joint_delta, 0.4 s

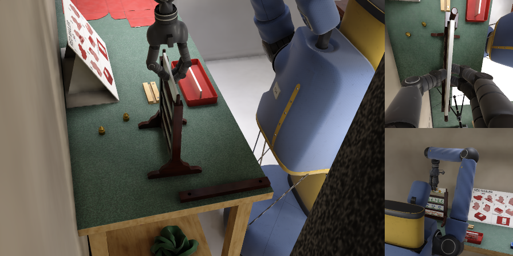R joints 154 4 -118 90 -73 68 -10, 605 113 303, -9 0 -100, -100 3 9, 2, tips 0 -14 176, 15 10 177, -15 10 177. Torso joints 320. Base. Camera 830 1099 1010, -22 -71 -67, -97 24 6

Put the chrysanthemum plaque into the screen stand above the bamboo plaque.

R490508506518520484527498t500524488i500480490m500482491 B500500500
